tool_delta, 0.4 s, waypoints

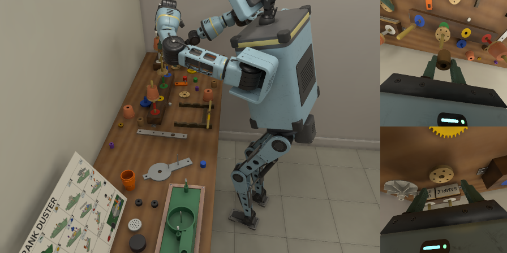R -111 1008 1822, -57 82 7, -12 0 -99, 82. L -169 746 1527, -25 97 2, -12 -1 -99, 32. Base. Camera 1877, -1 65 76, 100 2 0

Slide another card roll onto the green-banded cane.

R500501499 L496490499501500500498
